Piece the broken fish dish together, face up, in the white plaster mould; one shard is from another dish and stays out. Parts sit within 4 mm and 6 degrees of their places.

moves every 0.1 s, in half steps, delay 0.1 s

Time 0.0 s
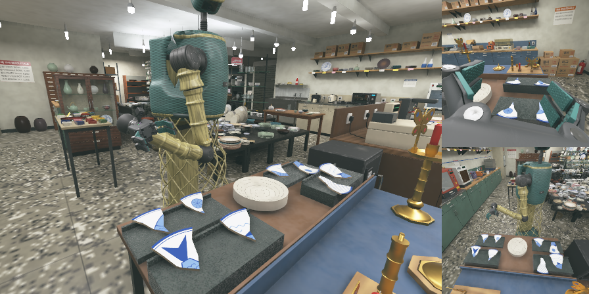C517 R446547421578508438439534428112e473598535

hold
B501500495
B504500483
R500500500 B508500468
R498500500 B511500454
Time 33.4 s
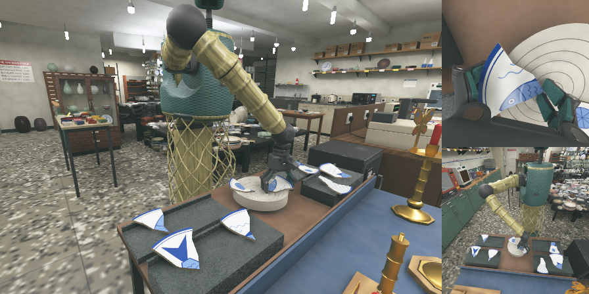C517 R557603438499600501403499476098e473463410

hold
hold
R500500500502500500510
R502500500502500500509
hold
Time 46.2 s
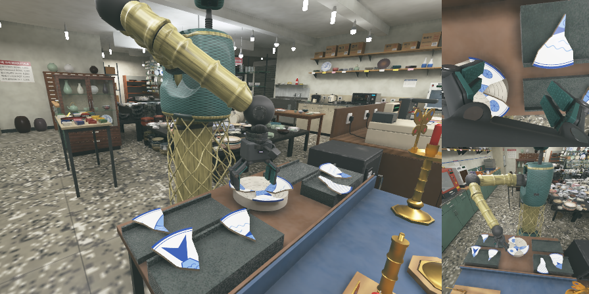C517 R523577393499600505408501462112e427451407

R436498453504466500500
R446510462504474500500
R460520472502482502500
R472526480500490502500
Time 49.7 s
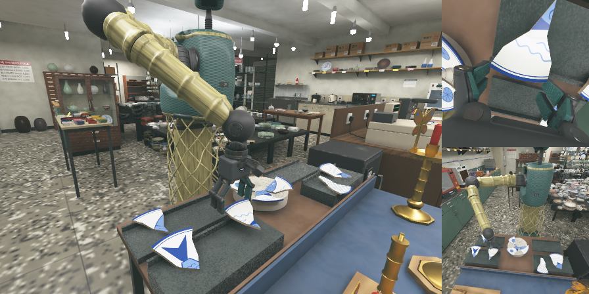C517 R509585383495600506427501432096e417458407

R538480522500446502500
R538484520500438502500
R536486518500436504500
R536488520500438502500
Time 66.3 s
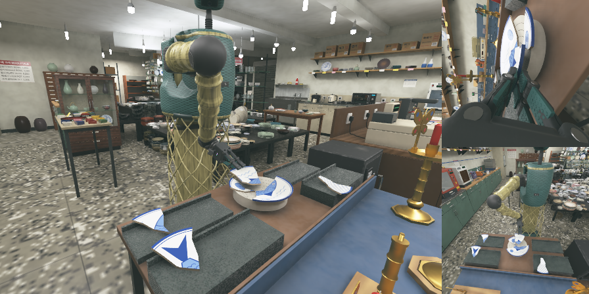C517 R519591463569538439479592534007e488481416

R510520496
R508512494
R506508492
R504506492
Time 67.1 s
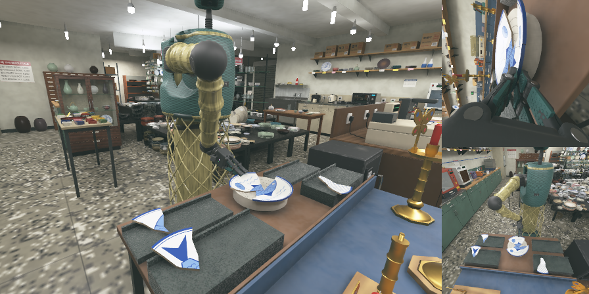C517 R521596461569539439478592534007e488484416

hold
R500498500
hold
hold
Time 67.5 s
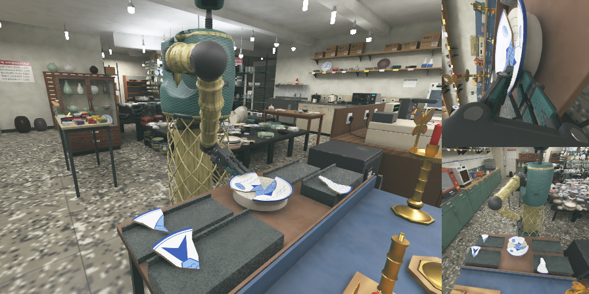C517 R522596461569539439478592534020e488484416

hold
R494498506
R488494512
R480488518
R474484518
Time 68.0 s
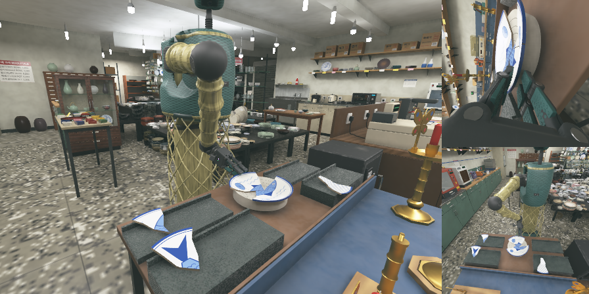C517 R520596462569539439478592534020e488484416

R468484508e484502494
R462484490498500500500e474494490
R454482466498502500500e466474484
R450480446498504502500e456454478
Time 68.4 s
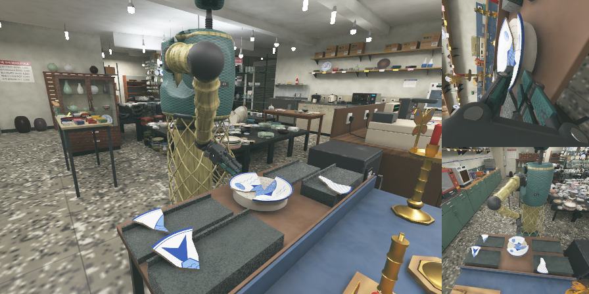C517 R513592464569539439478592533020e485484415

R445480426498506504500e444440476
R441478408496510504500e440432479
R437478395494512506500e436422481
R437478385494512508503e434418487
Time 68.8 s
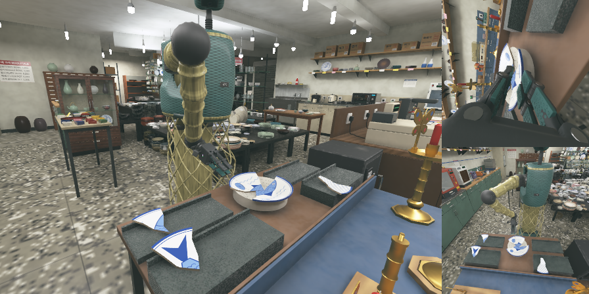C517 R499587445565539434478592532020e470467409

R439480383496514508500e438420493
R441482380496514508500e442424496
R443484378494514508500e448428498
R445484378494514508500e454436502
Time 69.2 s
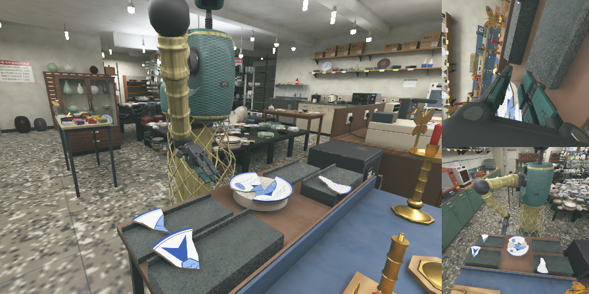C517 R485583418556540427475592531023e457450408

R447486378496514508500
R449488376496514508503
R451492378494514508500e474464504
R455494386496514508500e476476504
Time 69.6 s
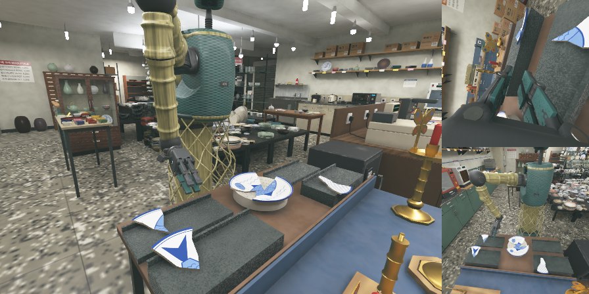C517 R475581394548540422473591530023e452441409

R463498398496512506500e482484502
R473502412498508504500
R483508430
R490510446500502502500
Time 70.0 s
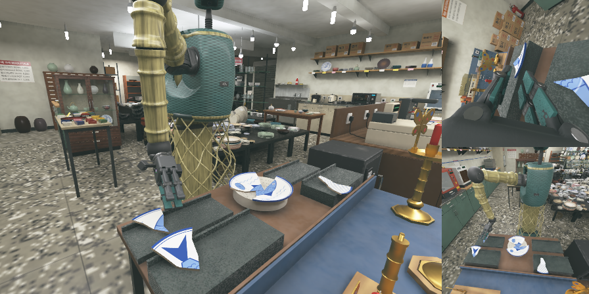C517 R465581369540540417472591530026e447438409

R494510464
R500508480
hold
R502500500
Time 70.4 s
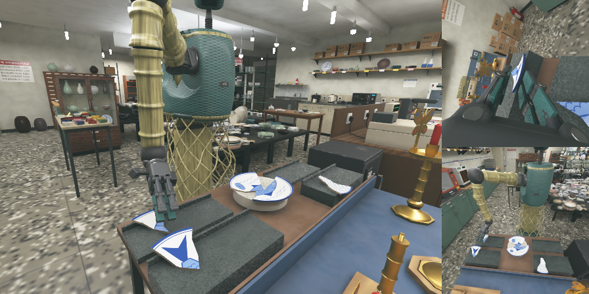C517 R464583362539540417471591530026e447439409

hold
hold
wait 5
R502498502
hold
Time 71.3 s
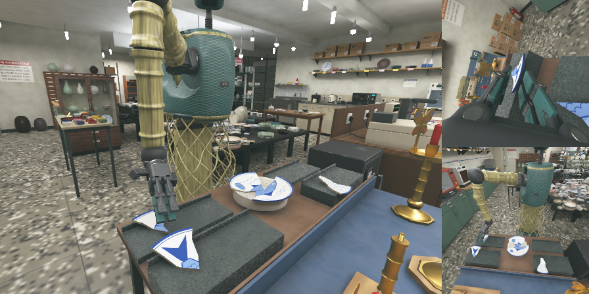C517 R465583362539540417471591530026e447439409

hold
R500498500
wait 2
R502506496
R506512488
R510522478500498498500e494526494
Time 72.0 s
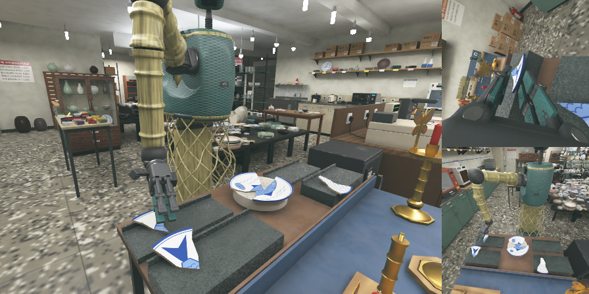C517 R465583362539540417471591530026e447440409

R514530472500498496500
R510528472
R510518478
R510508486
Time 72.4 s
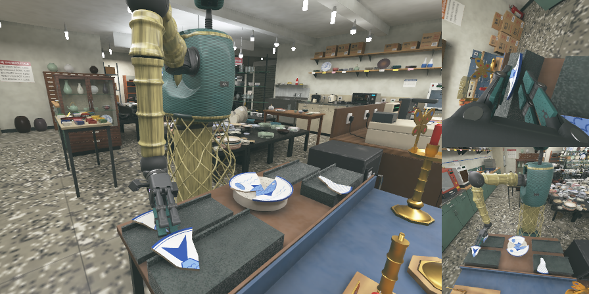C517 R467589356541539417473591530026e447446408

R510502490
R506502490
R504504492
hold
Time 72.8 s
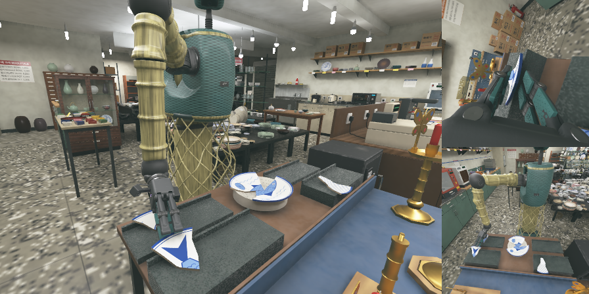C517 R469591353541539417473591530026e449448407

R500500500
R500498502500500500474
hold
hold
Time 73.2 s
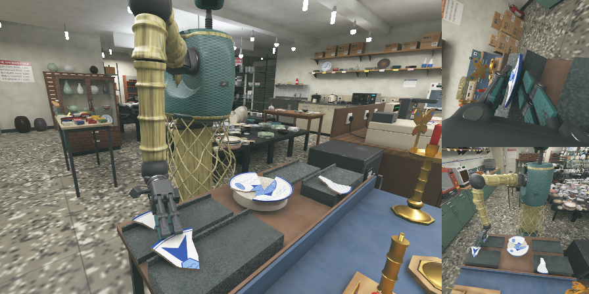C517 R469591352541539418473591530020e449448407

hold
hold
hold
R500492500
R500484500
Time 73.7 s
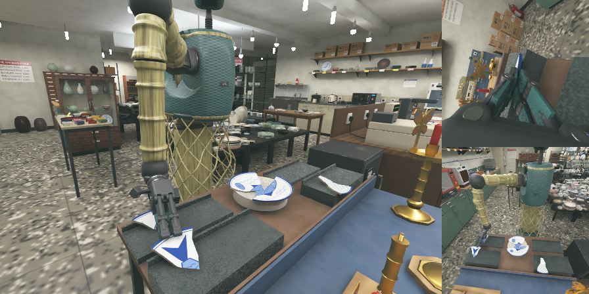C517 R469591352541539418473591530006e449448407

R502472502
R504462506500498500500e490466506
R512460518498494500500
R522462530498488500500
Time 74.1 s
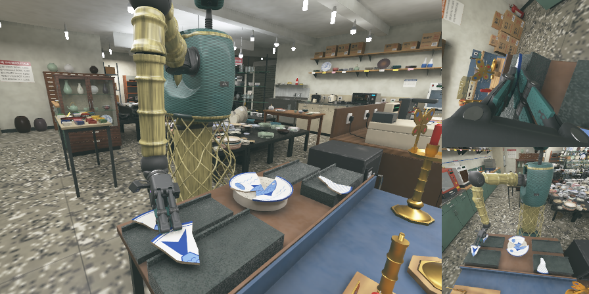C517 R469585353541540418472591530006e448441409

R532470540500476500500
R538478552500464500500e504478506
R545484562498452498500e502490502
R549486568498442498500e512496502
